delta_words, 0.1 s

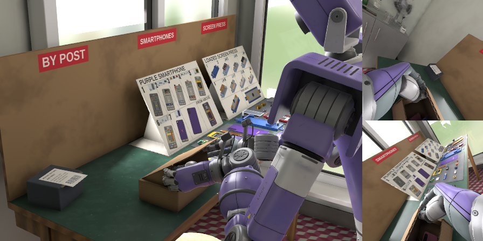R 88 544 1252, -93 33 18, 24 15 96, 0, tips 15 39 125, 20 53 125, 4 53 125, -12 52 122. L -20 545 1086, -55 32 77, 77 -16 62, 0, tips 15 -39 124, 20 -54 125, 4 -54 125, -12 -52 122. Base. Camera 662, 1 34 94, 100 -2 0

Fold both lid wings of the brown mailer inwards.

R left 8 up 13 away 5 tipnear 4 tipright 7t501519493i500491496m501493497r500497499 L left 6 up 13 away 5 tipnear 4 tipright 7t502482493i500507497m500503499r500504498 B500500500
